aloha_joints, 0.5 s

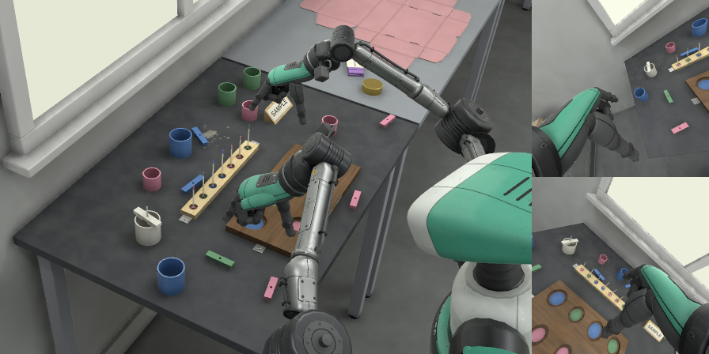R joints 84 79 -41 94 83 -79 13, 557 -446 237, 7 7 -100, 100 0 7, 72, tips 15 -12 123, 15 106 124, 6 44 74, -10 40 66, -21 39 60. L joints 127 16 -80 98 77 -98 79, 495 -56 271, 0 0 -100, -100 0 0, 72, tips 15 12 123, 15 -106 124, 6 -44 74, -10 -40 66, -21 -39 60. Torso joints 157. Base. Camera 289 880 1191, 16 -75 -65, -96 -26 7
[2.216, 0.281, -1.393, 1.703, 1.352, -1.708, 1.387, 0.75, 0.015, 0.012, 0.123, 0.015, -0.106, 0.124, 0.006, -0.044, 0.074, -0.010, -0.040, 0.066, -0.021, -0.039, 0.060, 1.472, 1.386, -0.716, 1.634, 1.449, -1.379, 0.221, 0.75, 0.015, -0.012, 0.123, 0.015, 0.106, 0.124, 0.006, 0.044, 0.074, -0.010, 0.040, 0.066, -0.021, 0.039, 0.060, 0.157, 0.000, 0.000, 0.000]

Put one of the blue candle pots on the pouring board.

[2.215, 0.282, -1.393, 1.703, 1.352, -1.707, 1.387, 0.75, 0.015, 0.012, 0.123, 0.016, -0.106, 0.124, 0.006, -0.044, 0.074, -0.010, -0.040, 0.066, -0.021, -0.039, 0.060, 1.521, 1.060, -0.784, 1.447, 1.195, -1.425, 0.255, 0.75, 0.015, -0.012, 0.123, 0.016, 0.106, 0.124, 0.006, 0.044, 0.074, -0.010, 0.040, 0.066, -0.021, 0.039, 0.060, 0.157, 0.000, 0.000, 0.000]
